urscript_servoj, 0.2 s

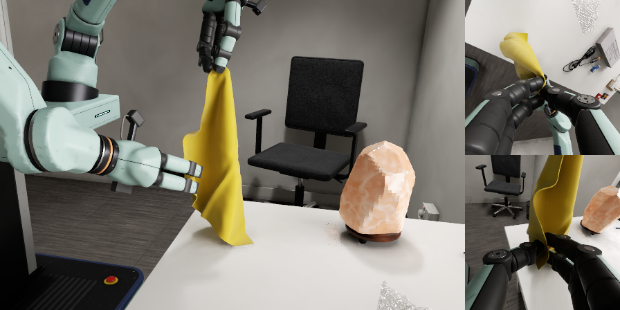R joints 55 43 23 102 33 55 -72, 610 -331 865, 47 77 -43, 88 -46 13, 0, tips 0 -8 177, 15 8 179, -15 7 179. L joints -43 59 -20 52 -131 -78 -9, 649 -257 1072, 2 -50 -86, 59 -69 42, 0, tips 0 7 178, 15 -7 179, -15 -7 179. Torso joints 476. Camera 836 -1018 1138, -19 93 -30, 98 21 2
servoj([0.9580, 0.7590, 0.3936, 1.7765, 0.5703, 0.9650, -1.2605]) # right
rq_move(255) # right
set_thumb([0.000, -0.008, 0.177]) # right
set_index([0.015, 0.008, 0.179]) # right
set_middle([-0.015, 0.007, 0.179]) # right
servoj([-0.7419, 1.0321, -0.3464, 0.9043, -2.2808, -1.3639, -0.1485]) # left
rq_move(255) # left
set_thumb([0.000, 0.007, 0.178]) # left
set_index([0.015, -0.007, 0.179]) # left
set_middle([-0.015, -0.007, 0.179]) # left
set_torso([0.476])

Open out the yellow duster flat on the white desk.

servoj([0.9174, 0.6641, 0.3735, 1.7750, 0.5589, 0.8891, -1.2318]) # right
set_thumb([0.000, 0.005, 0.171]) # right
set_index([0.015, -0.001, 0.175]) # right
set_middle([-0.015, -0.005, 0.174]) # right
servoj([-0.7734, 0.9740, -0.3920, 1.0532, -2.3046, -1.1721, -0.2057]) # left
set_thumb([0.000, -0.006, 0.172]) # left
set_index([0.015, 0.003, 0.175]) # left
set_middle([-0.015, 0.002, 0.175]) # left
